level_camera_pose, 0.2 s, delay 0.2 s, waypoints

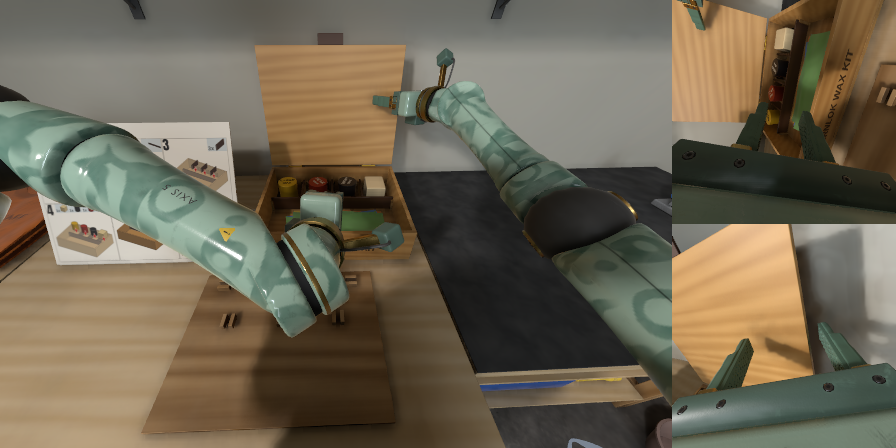R 142 171 671, -47 15 87, 88 8 46, 80. L -7 261 306, 13 43 89, -5 90 -43, 39. Base. Head 0 42. Camera 436, 0 67 74, 100 0 0
R536543418453515587588508546080 L498565327513543589495590457039 B500500500 E500500

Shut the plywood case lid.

R534543420453515587588507546080
